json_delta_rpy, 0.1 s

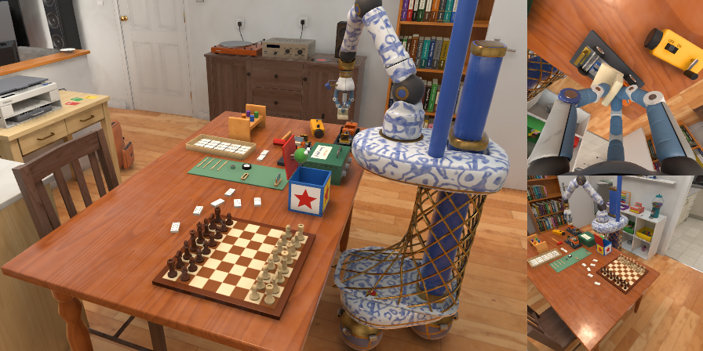R 331 -318 171, -1 1 -100, 22 -97 -1, 7, tips 0 -17 146, 7 6 144, -6 6 144. Base. Camera 59 1514 760, 30 -84 -46, -94 -34 0

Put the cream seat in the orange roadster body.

{"arm": {"position": {"x": -9.4, "y": -14.3, "z": -7.4}, "rotation": {"roll": 0.0, "pitch": 0.1, "yaw": -3.8}, "grip": 0.00}}
